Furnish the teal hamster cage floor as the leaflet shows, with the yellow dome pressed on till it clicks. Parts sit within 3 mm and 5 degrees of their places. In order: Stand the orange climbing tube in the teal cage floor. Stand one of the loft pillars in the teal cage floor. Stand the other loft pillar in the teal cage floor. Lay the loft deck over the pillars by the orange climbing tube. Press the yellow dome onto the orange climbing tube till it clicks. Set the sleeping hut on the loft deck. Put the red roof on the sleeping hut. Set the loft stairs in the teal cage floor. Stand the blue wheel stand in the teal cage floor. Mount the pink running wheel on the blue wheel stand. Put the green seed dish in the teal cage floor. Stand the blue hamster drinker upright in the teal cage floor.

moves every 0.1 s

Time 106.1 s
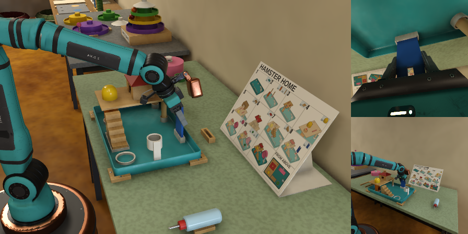C529 R505667540539591515466499594059

R498505500
R498505500
R499505500
hold
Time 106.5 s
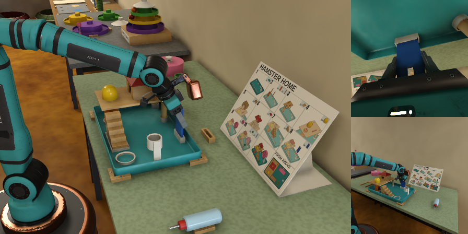C529 R505669540540591515466499594059

R499502500
hold
hold
R499499500500500500500
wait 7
R499499500500500500514
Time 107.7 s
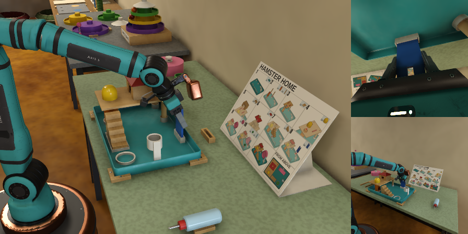C529 R505669540540591515466499594059

hold
hold
hold
R498496500
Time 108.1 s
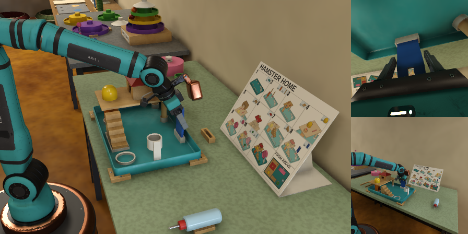C529 R505669540539591515466499594073

R498488500
R498476500
R499459501
R499444503
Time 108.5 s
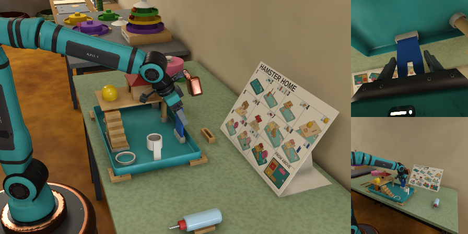C529 R504663540539591515466499594073

R499434507500499499500
R498430513
R497431521501499498500
R496435530502499497500
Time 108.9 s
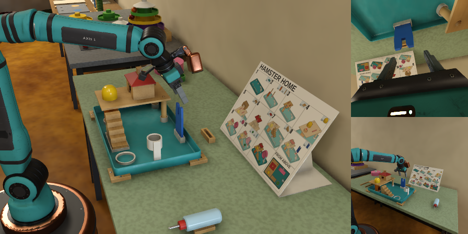C529 R504642544540590515465500594073

R494445543503499495500
R493457554503498494497
R493474564504498493500
R493489569504497493500
